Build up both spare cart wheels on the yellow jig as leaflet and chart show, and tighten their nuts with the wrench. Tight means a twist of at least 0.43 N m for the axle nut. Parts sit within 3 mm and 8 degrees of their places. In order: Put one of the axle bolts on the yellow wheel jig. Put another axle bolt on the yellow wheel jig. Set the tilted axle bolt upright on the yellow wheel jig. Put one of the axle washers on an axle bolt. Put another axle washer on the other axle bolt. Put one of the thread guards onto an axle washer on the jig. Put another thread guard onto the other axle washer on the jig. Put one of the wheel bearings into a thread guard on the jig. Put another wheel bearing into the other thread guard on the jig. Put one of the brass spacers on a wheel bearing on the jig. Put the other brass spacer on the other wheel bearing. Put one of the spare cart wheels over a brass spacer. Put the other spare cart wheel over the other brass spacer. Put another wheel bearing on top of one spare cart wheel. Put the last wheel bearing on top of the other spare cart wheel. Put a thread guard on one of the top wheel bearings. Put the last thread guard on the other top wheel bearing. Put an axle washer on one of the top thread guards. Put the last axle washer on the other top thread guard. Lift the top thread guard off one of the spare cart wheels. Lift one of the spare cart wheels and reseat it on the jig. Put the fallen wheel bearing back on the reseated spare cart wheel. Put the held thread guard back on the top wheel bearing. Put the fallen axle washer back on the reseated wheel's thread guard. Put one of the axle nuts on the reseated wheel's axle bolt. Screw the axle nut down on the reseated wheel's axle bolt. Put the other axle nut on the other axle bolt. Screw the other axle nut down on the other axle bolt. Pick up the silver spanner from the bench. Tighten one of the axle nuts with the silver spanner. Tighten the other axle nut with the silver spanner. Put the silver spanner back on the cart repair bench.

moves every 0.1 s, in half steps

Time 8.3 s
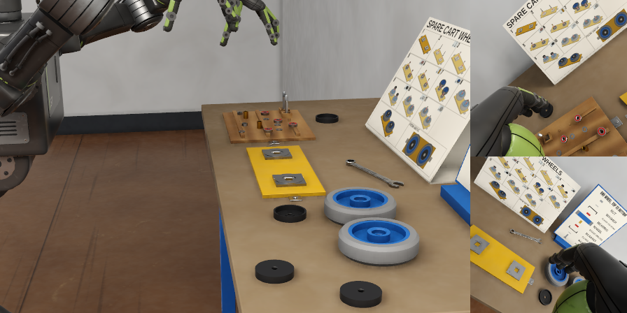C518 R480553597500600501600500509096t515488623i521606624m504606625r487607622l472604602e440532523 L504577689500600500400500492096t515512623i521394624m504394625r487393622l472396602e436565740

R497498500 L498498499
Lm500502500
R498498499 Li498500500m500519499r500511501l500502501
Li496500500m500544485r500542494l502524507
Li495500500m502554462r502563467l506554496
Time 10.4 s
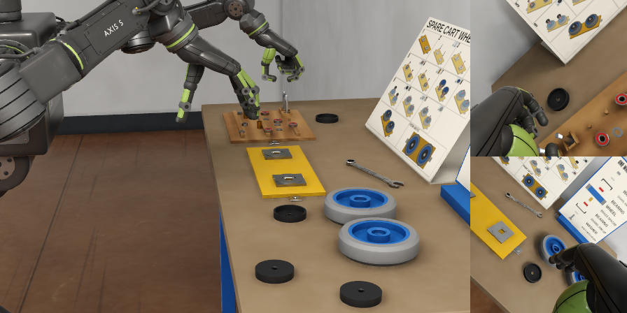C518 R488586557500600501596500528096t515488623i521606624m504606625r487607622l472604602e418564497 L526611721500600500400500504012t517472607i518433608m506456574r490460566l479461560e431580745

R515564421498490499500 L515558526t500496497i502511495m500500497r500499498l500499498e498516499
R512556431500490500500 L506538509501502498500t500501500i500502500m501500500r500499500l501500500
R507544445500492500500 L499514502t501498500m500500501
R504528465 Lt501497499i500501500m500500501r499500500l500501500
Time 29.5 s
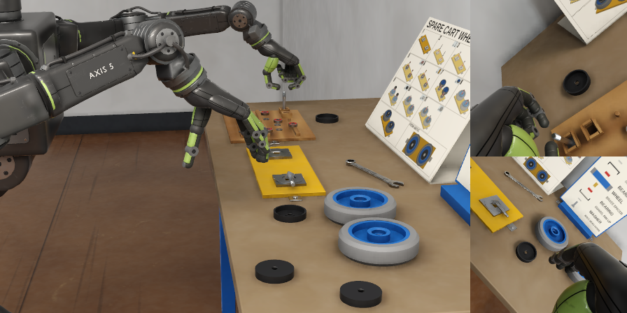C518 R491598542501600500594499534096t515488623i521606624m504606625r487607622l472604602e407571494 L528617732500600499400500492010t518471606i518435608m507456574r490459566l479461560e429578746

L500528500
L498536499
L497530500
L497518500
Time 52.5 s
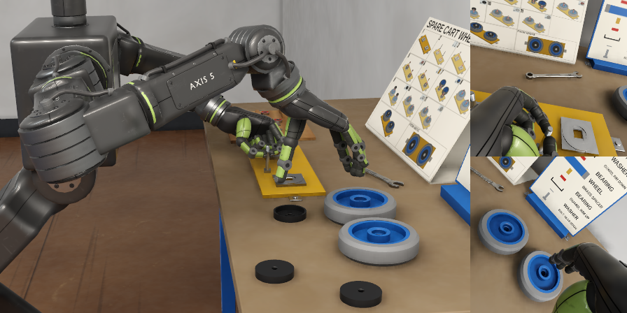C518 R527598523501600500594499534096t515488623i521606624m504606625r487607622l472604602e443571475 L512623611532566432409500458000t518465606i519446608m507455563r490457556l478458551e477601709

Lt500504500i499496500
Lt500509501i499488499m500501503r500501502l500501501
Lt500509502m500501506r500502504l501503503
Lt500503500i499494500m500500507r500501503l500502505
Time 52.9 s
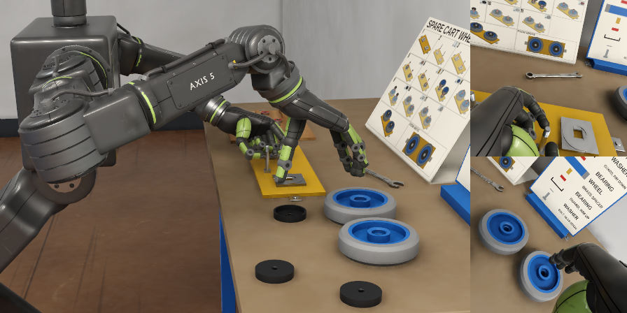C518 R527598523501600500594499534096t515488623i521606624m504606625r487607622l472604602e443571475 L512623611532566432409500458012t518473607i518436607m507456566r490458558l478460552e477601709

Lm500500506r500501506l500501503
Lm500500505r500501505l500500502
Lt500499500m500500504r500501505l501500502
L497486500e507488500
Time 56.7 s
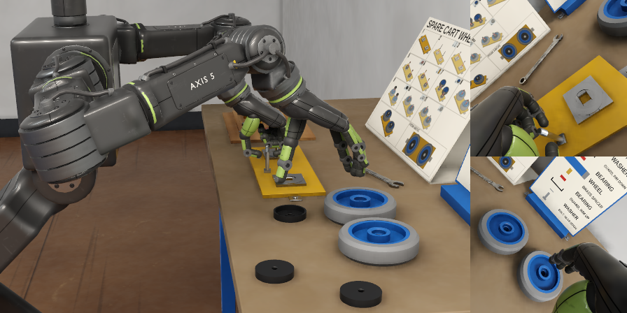C518 R527598523501600500594499534096t515488623i521606624m504606625r487607622l472604602e443571475 L511625615500600500400500492010t518471606i518436608m507456574r490460566l479461560e494574690

L499498502i501505500
Lt500498500i500505500
Li500505500
Lt500498500i500505500
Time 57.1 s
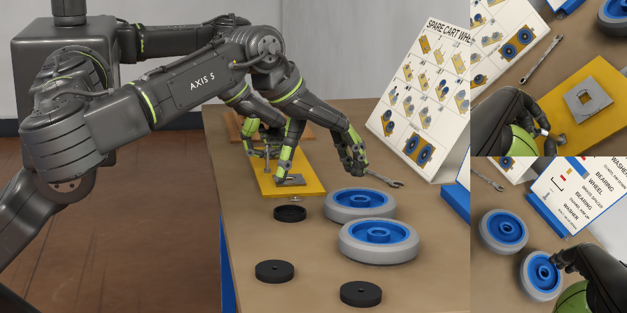C518 R527598523501600500594499534096t515488623i521606624m504606625r487607622l472604602e443571475 L511625615500600500400500492002t518466607i518442608m507456574r490460566l479461560e494574690

Lt500497500i501505500
Lt500497500i501505500
Lt500500499i500501499
Lt500498498i500502498m500500499r500500499l500500499
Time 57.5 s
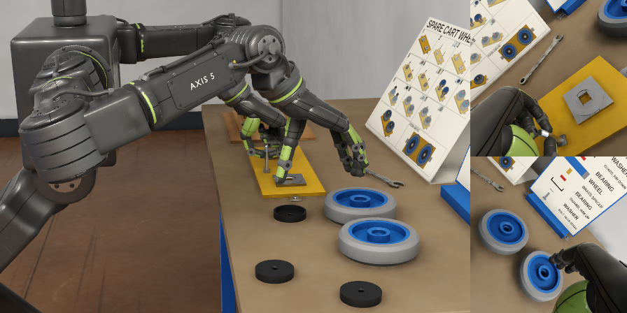C518 R527598523501600500594499534096t515488623i521606624m504606625r487607622l472604602e443571475 L511625615500600500400500492000t518465607i519446608m507456574r490460566l479461560e494574690

Lt501495496i501504496m500500497r500500497l501500497
Li501505497
L499496502t501494498i501506498m500500497r500500497l501499497
L499490502m500500497r500500497
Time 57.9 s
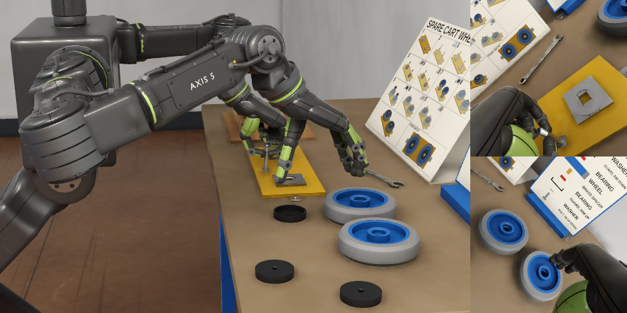C518 R527598523501600500594499534096t515488623i521606624m504606625r487607622l472604602e443571475 L511625615500600500400500492000t518464605i519446607m507456571r490460563l479461556e494574690

L499482502m500500497r500500497l500500498
L497478500i501505497m500500497r500500497l500500498
L497478500m500500497r500500497l500500498
L498478503
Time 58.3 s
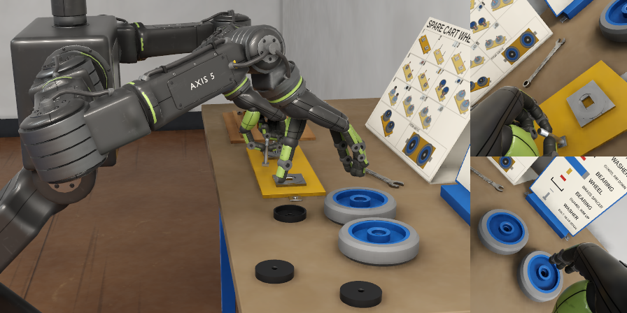C518 R527598523501600500594499534096t515488623i521606624m504606625r487607622l472604602e443571475 L511621614500600500400500492000t518464606i519446608m507456567r491460559l479460554e494572690

L498480503m500500497r499499498l500499498
L499486502
hold
Lm500499498r500499499l500499499
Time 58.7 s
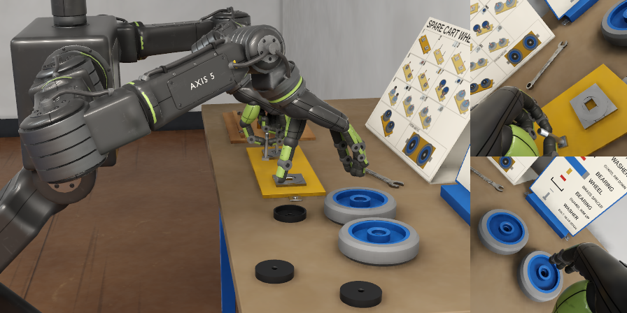C518 R527598523501600500594499534096t515488623i521606624m504606625r487607622l472604602e443571475 L511618614500600500400500492000t518464606i519446608m507456563r490459557l478459552e494571690

hold
L498494503
L499468502r500498499e500478497
L503442500500498500500e498446493
L516436489501488496500e498418476
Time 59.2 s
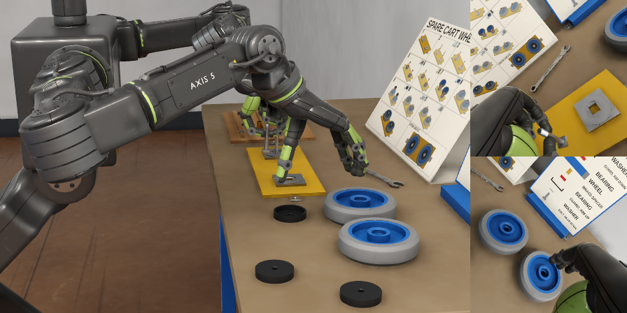C518 R527598524501600500594499534096t515488623i521606624m504606625r487607622l472604602e443571475 L512612614500600500400500491000t518464606i519446608m507455562r490457556l478458551e493565689

L529452482502480494500e500422457
L532506481502478494500e508470453
L528558486502482494500e515518461
L516572495501490496500
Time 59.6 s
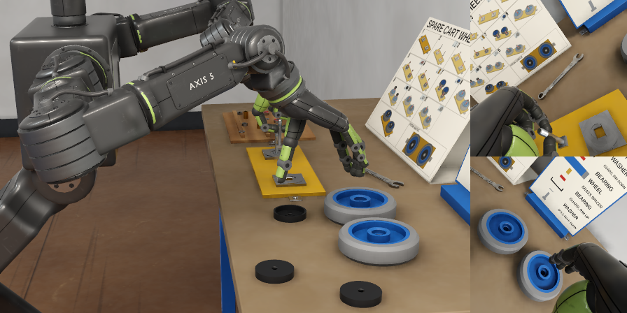C518 R527598523501600500594499534096t515488623i521606624m504606625r487607622l472604602e443571475 L518613610504600503403505477000t518464606i519446608m507455562r490457556l478458551e495558681

L504560501
L499532502
hold
hold
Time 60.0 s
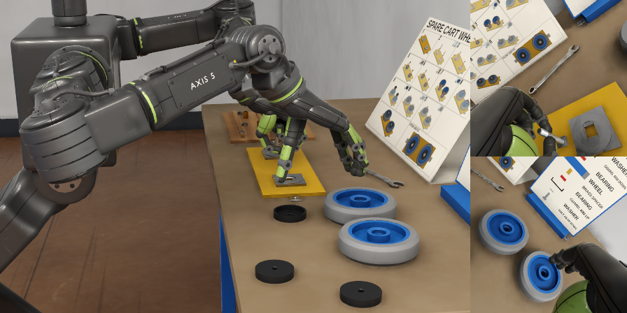C518 R527598524501600500594499534096t515488623i521606624m504606625r487607622l472604602e443571475 L519621610505600502403506475000t518464606i519446608m507455562r490457556l478458551e496563679

L496496502500498500500
hold
L499498502
L500498497
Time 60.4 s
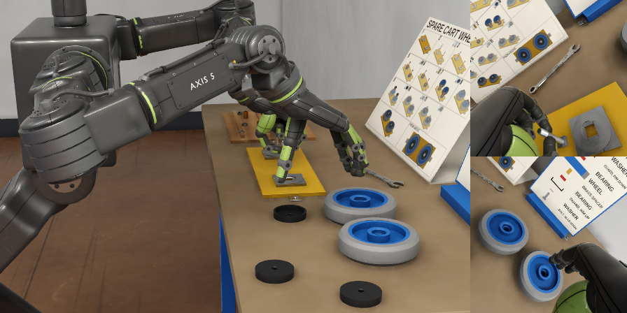C518 R527598523501600500594499534096t515488623i521606624m504606625r487607622l472604602e443571475 L519621610505600503404506474000t518464606i519446608m507455562r490457556l478458551e496563679

L503498480
L507496460502498501500
L509500454502496504500
L509504459
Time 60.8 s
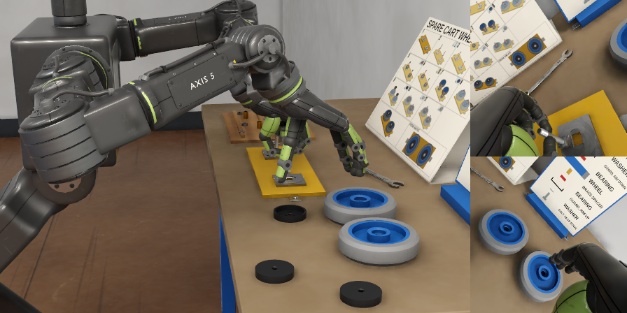C518 R527598523501600500594499534096t515488623i521606624m504606625r487607622l472604602e443571475 L521621603504600504404504473000t518464606i519446608m507455562r490457556l478458551e497564671

L504508478500498500500
L498510496
L498510503e501502496
L498510503e500500493
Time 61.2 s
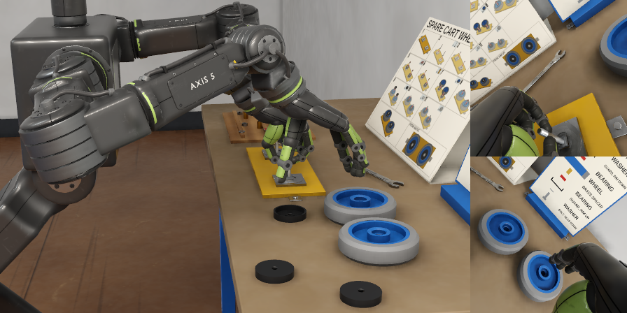C518 R527598524501600500594499534096t515488623i521606624m504606625r487607622l472604602e443571475 L521624600503600504404504472000t518464606i519446608m507455562r490457556l478458551e498565668

hold
Li501506496
L497498500
hold
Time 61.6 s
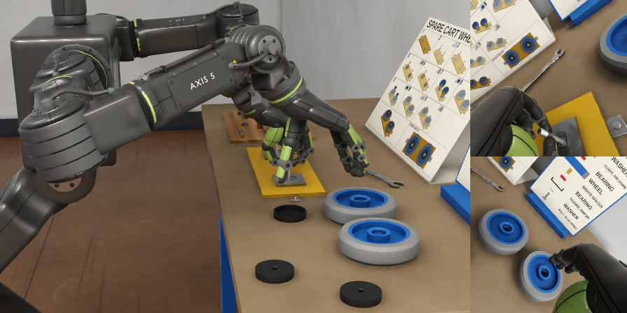C518 R527598523501600500594499534096t515488623i521606624m504606625r487607622l472604602e443571475 L521625600503600504404504472000t518464606i519447608m507455562r490457556l478458551e498565668

hold
hold
Lt500497499i500503498
Lt500499500i500501500
Lt500502500i500498500
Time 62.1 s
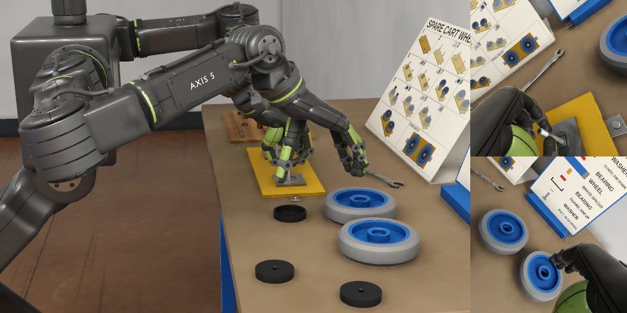C518 R527598523501600500594499534096t515488623i521606624m504606625r487607622l472604602e443571475 L521625600503600504404504472000t518465606i519446608m507455562r490457556l478458551e498565668

Lt500504500i499496500
Lt500509501i499489499m500501503r500501502l500501501
Lm500501506r500503503l500500503
Lt500501500i499494500m499500507r500502506l500501504
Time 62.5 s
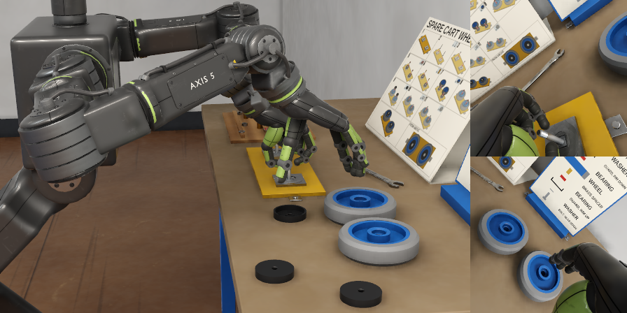C518 R527598523501600500594499534096t515488623i521606624m504606625r487607622l472604602e443571475 L521625600503600504404504472012t518473607i518436607m507456565r490459557l478459552e498565668

Lt500498499i500499500m499500506r500501504
L499482502m500500505l501502505
L499450502m500500502r500500502l501502503
L495430514500506500500m500500502l501501503
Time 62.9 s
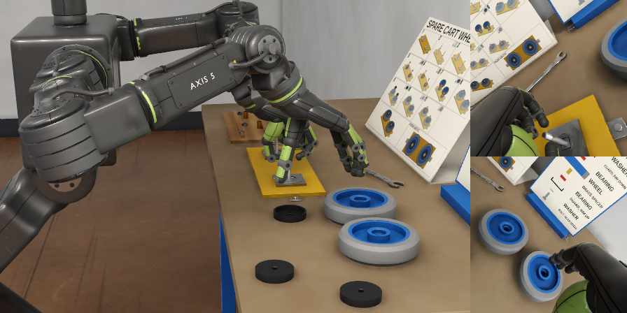C518 R527598523501600500594499534096t515488623i521606624m504606625r487607622l472604602e443571475 L522620600504600504404504472011t518471606i518435608m506456572r490460562l479461558e498563668

L489428532500518500500m500500502r500500502
L485448549500526500500r500500502
L484476561499532502500r500500502l500500501e478484586
L482494564499536502500r500500502
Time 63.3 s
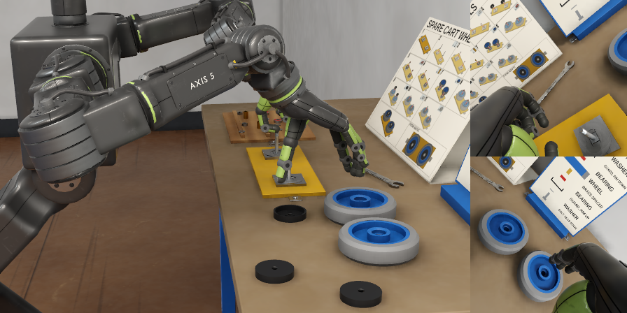C518 R527598524501600500594499534096t515488623i521606624m504606625r487607622l472604602e443571475 L519609609504600503401504490010t518471606i518435607m506456574r490460565l479461559e494557683

L481498566500538500500
L482498564500538500500
L480500563500536503500
L480500563500536503500
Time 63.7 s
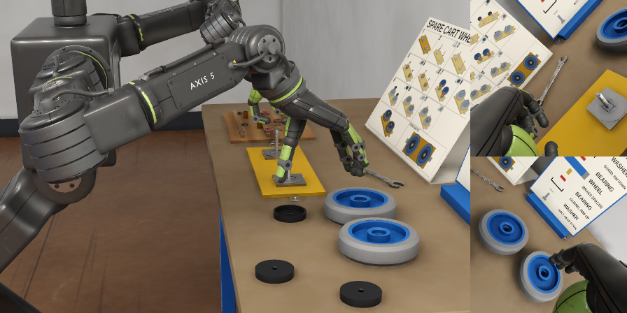C518 R527598524501600500594499534096t515488623i521606624m504606625r487607622l472604602e443571475 L515609623504600502402503518010t518471606i518435607m506456574r490460566l479461560e485560704

L482498564499536502500
L481498566499538502500
L481498566500538500500e421512578
L481498566500538500500
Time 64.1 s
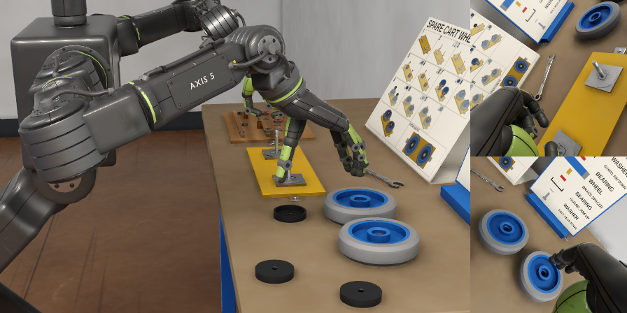C518 R527598524501600500594499534096t515488623i521606624m504606625r487607622l472604602e443571475 L512609637504600501411503545010t518471606i518435607m506456574r490460566l479461560e469563723

L482498564500536503500
L482500564500536503500
L482500564500538500500
L482498564500538500500
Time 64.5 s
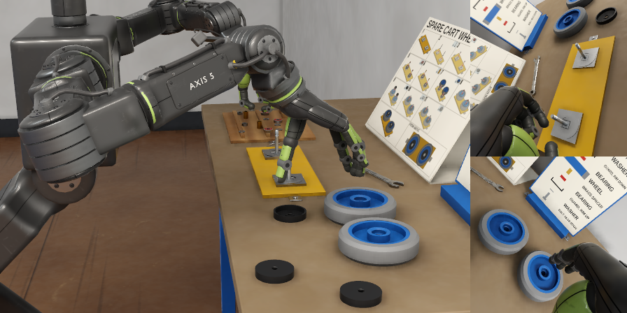C518 R527598524501600500594499534096t515488623i521606624m504606625r487607622l472604602e443571475 L508609650503600500427502568010t518471606i518435607m506456574r490460566l479461560e452567735

L482498564499538502500
L482498564500538503500
L482500564502538501500
L482500564500538500500
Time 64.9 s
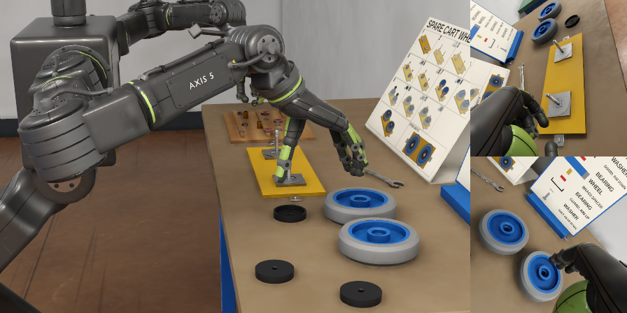C518 R526598524501600500594499534096t515488623i521606624m504606625r487607622l472604602e443571475 L504609664502600499448502586010t518471606i518435607m506456574r490460566l479461560e439570739

L482500564500538500500
L483514562502538501500
L484540558502536501500
L487558543502526501500
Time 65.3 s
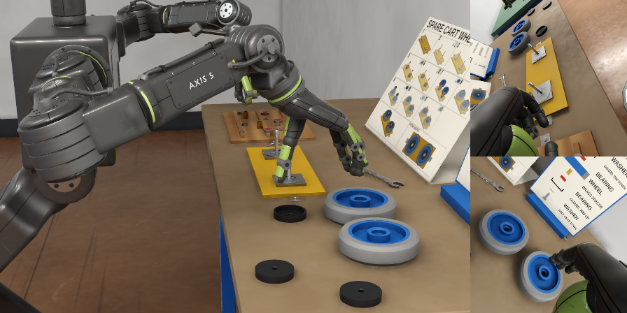C518 R526598524501600500594499534096t515488623i521606624m504606625r487607622l472604602e443571475 L500613678501600498474502596010t518471606i518435607m506456574r490460566l479461560e433572741

L494562525500514500500
L498546509500506500500
L499520502
hold
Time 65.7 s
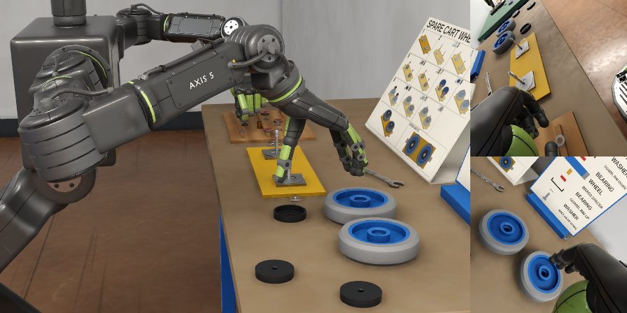C518 R526598524501600500594499534096t515488623i521606624m504606625r487607622l472604602e443571475 L499623681500600498480502598010t518471606i518435607m506456574r490460566l479461560e431574741

hold
hold
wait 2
L501500498
hold
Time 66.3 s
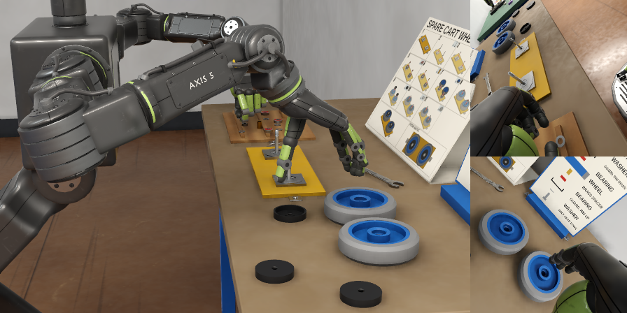C518 R526598524501600500594499534096t515488623i521606624m504606625r487607622l472604602e443571475 L500623681500600498480502598010t518471606i518435607m506456574r490460566l479461560e432574741

hold
hold
L498512499t500502500i500498500
L500526500
L500530500
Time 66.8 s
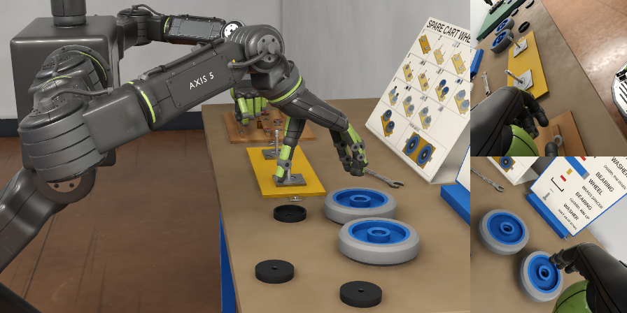C518 R526598524501600500594499534096t515488623i521606624m504606625r487607622l472604602e443571475 L500626681500600498480502598012t518472606i518434608m506456574r490460566l479461560e432575741

L500526500
L500518500
L499512502
hold
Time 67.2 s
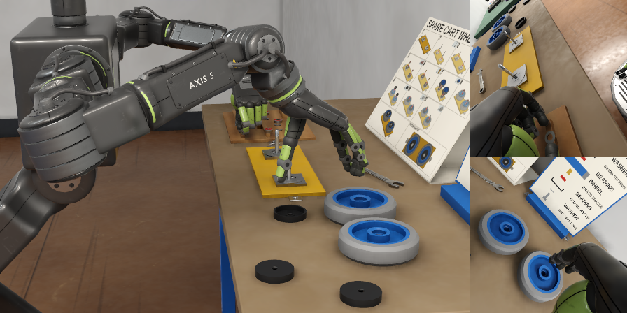C518 R526598524501600500594499534096t515488623i521606624m504606625r487607622l472604602e443571475 L500631680500600498480502598013t518473606i518433607m506456574r490460566l479461560e432576741

Li499500501e502494501
hold
hold
Lt500496501i500504501
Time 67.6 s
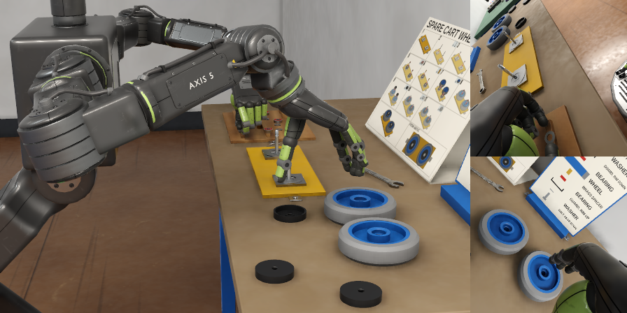C518 R526598524501600500594499534096t515488623i521606624m504606625r487607622l472604602e443571475 L500630680501600498480502598013t517473606i517434607m506456574r490460566l479461560e432575741

hold
Lt500496500i501505500
L499504502t500497500i501505500
Li501505500
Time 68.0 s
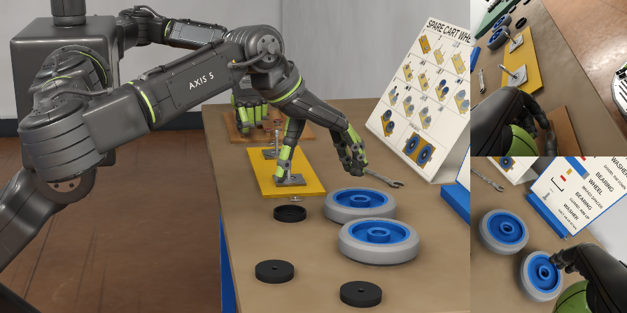C518 R526598524501600500594499534096t515488623i521606624m504606625r487607622l472604602e443571475 L500630680501600498480502598006t517468606i518439607m506456574r490460566l479461560e432575741

Lt500498500i500505500
Lt500498500i500504500
Lt500500499i500501499
Lt501498498i501502498m500500498r500500498l500500498
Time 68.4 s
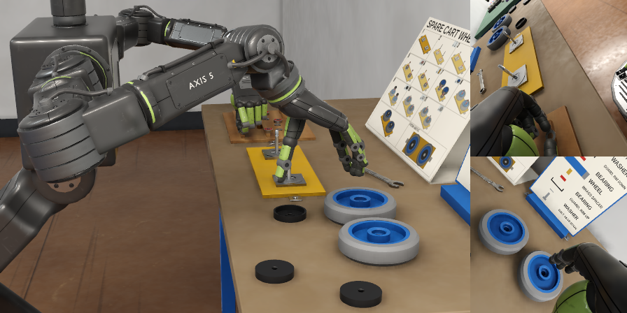C518 R526598524501600500594499534096t515488623i521606624m504606625r487607622l472604602e443571475 L500630680501600498480502598004t517467606i518442608m506456574r490460566l479461560e432575741

Lm500500497r500500497l501500497
Lt500497499i500504499m500500497
L497494500m500500497r500500497l501500497
L497488500m500500497r500500497
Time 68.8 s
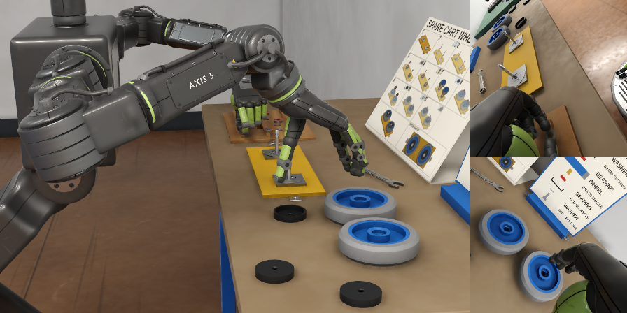C518 R526598524501600500594499534096t515488623i521606624m504606625r487607622l472604602e443571475 L500630681500600498480502598003t518467606i518441608m506456570r490460562l479461556e432575741

L500484500m500500497r500500497l500500498
L500484500
L499488502t500499499i501503499m500500497r500499498l500499498
Lm500500499l500499499
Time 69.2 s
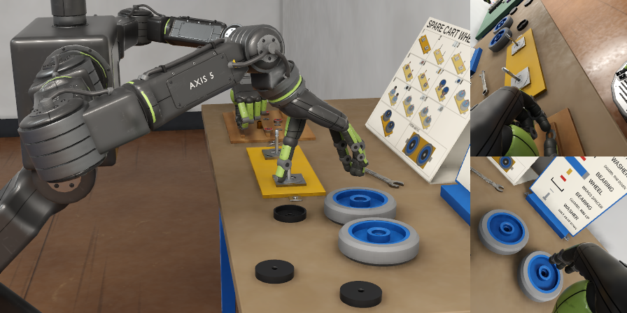C518 R526598524501600500594499534096t515488623i521606624m504606625r487607622l472604602e443571475 L500628681501600498480502598003t518467606i518442608m506456567r491460559l479461554e432575741

Lr499499500l500499500
Lm500500501
L500494500m500500501r500499501l500500501
L501468496
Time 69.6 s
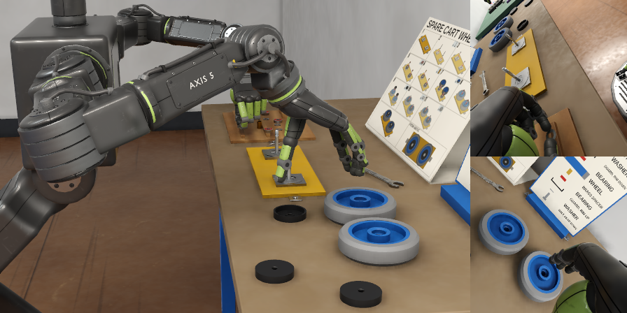C518 R526598524501600500594499534096t515488623i521606624m504606625r487607622l472604602e443571475 L500627681500600498480502598003t518467606i519442608m506456567r490459560l479460554e432575741

L501438488
L508422466
L516424442
L521448418e566478482
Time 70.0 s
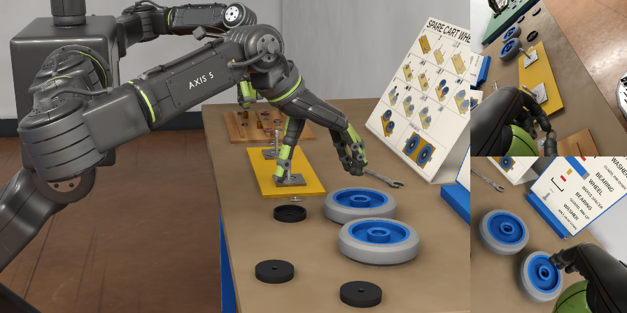C518 R526598524501600500594499534096t515488623i521606624m504606625r487607622l472604602e443571475 L502612674501600498480502598003t518467606i519442608m506456567r490458560l478460555e438572740

L526474402
L528490396
L528498396
L528500396e587488451
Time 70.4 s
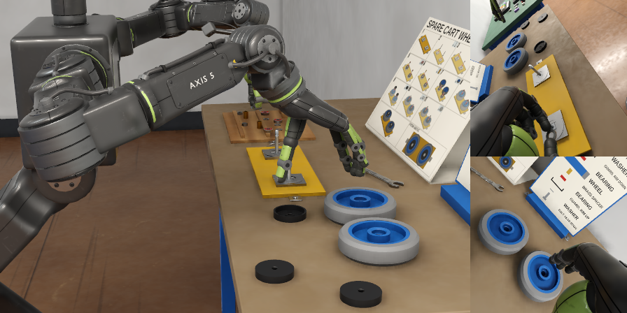C518 R527598524501600500594499534096t515488623i521606624m504606625r487607622l472604602e443571475 L508609651500600499480501598003t518467606i519442608m506456567r490458560l478460555e456569732

L528498396i500503498e585484444
L527498395e580480437
L527498398t499497499i500505498m500500499r499500499l500500499
L527498398l500499499
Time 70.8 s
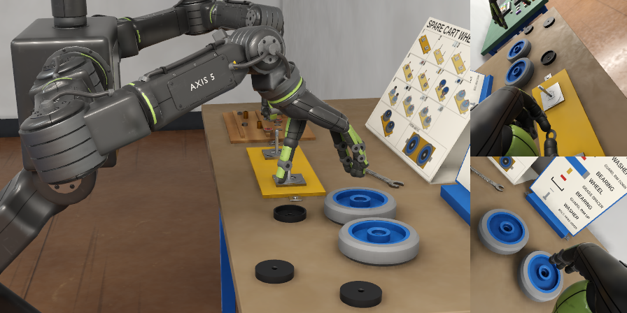C518 R527598523501600500594499534096t515488623i521606624m504606625r487607622l472604602e443572475 L514609628500600499480501598003t518467606i518442608m507456567r490458560l478460554e475565718

L527496398m500500498r500499498l500499498
L526500396t500496498i501505497
L524500402e552488414
L518512426
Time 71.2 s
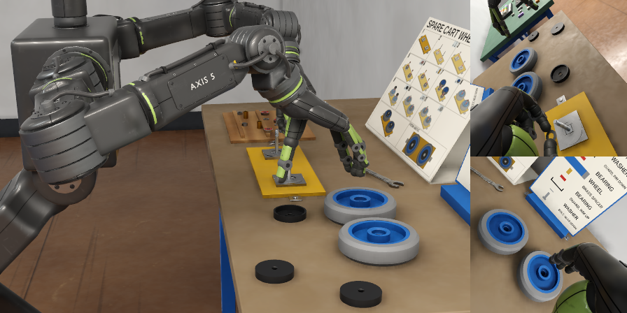C518 R527598523501600500594499534096t515488623i521606624m504606625r487607622l472604602e443571475 L520610605500600499480501598003t517467607i518442608m507456565r490458558l478459553e488563700

L512522454
L503520482
hold
L498498503
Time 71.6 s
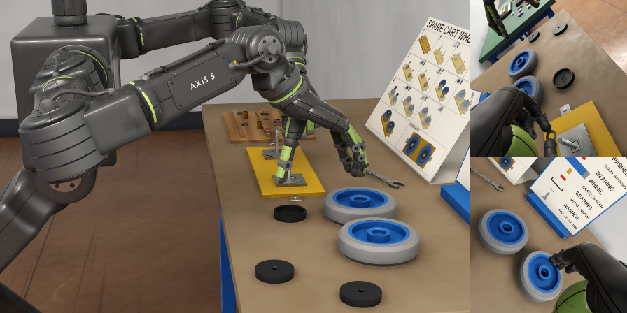C518 R527598524501600500594499534096t515488623i521606624m504606625r487607622l472604602e443571475 L522613598500600499480501598003t517467607i518442608m507456565r490458558l478459552e491564694

hold
L499500502
L499512502
L498526503
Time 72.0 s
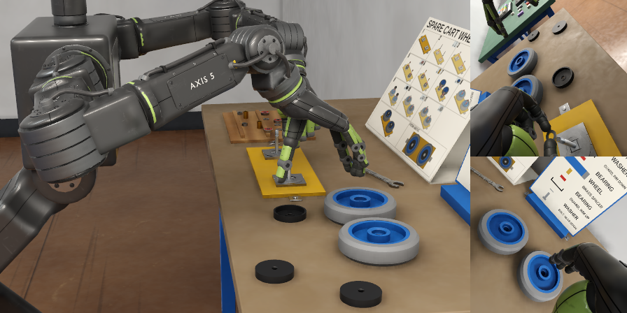C518 R527598523501600500594499534096t515488623i521606624m504606625r487607622l472604602e443571475 L522615598500600499480502598003t517467607i518442608m507456565r490458558l478459552e491565694

L498526503
L498520503
L499522502
L499528502
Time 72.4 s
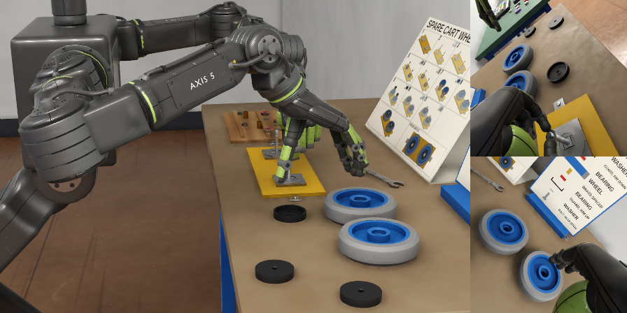C518 R527598524501600500594499534096t515488623i521606624m504606625r487607622l472604602e443571475 L522621599500600498480502598003t517467607i518442608m507456565r490458558l478459552e492568694

L499534502e501510498
L499536502
L497530500
L496524502
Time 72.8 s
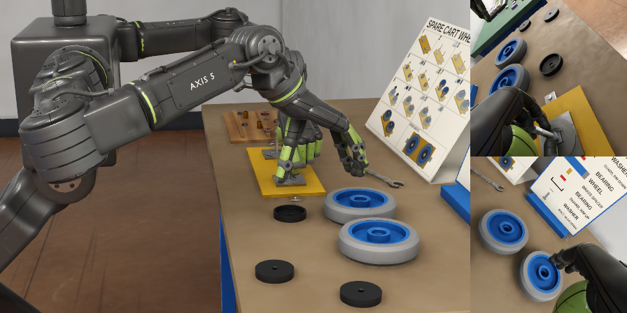C518 R527598523501600500594499534096t515488623i521606624m504606625r487607622l472604602e443571475 L522628598500600498480502598003t517467607i518442608m507456565r490458558l478459552e492571694

L498512503
hold
L499498502
hold
Lt500497498i501504498m500500499
Lt500499499i500501499m500500499
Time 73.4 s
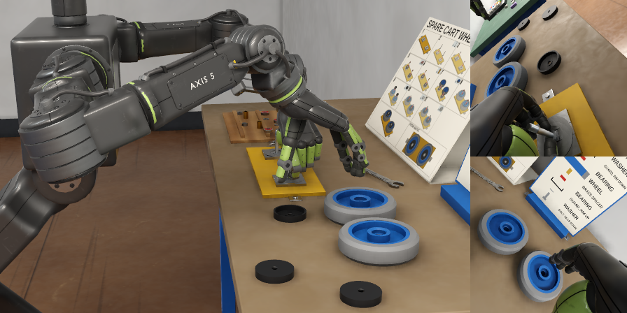C518 R527598523501600500594499534096t515488623i521606624m504606625r487607622l472604602e443571475 L522630599500600498480502598003t517467607i518442608m507456565r490458558l478459552e492573694

Lt500501500i500499500m500500501
Lt500504500i500497500m500500501
Lt500506500i499495500
Lt500506501i499492500m500500504r500502503l501502502
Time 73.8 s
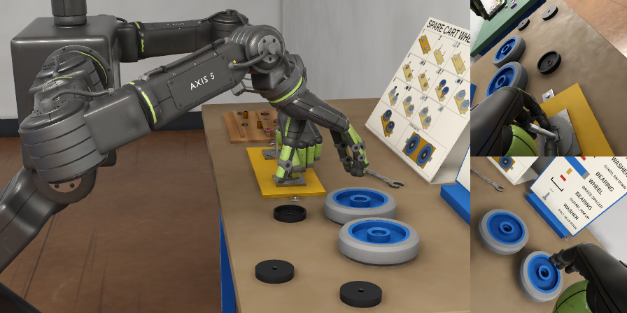C518 R527598523501600500594499534096t515488623i521606624m504606625r487607622l472604602e443571475 L522630599500600498480502598008t517471607i518439608m507456565r490458558l478459552e492573694

Lt500503500m500500506r500501504l500501504
Lm500500506r500500504
L497492500m500500504r500500504l500500502
L497466500m500500503r500500502l500500502
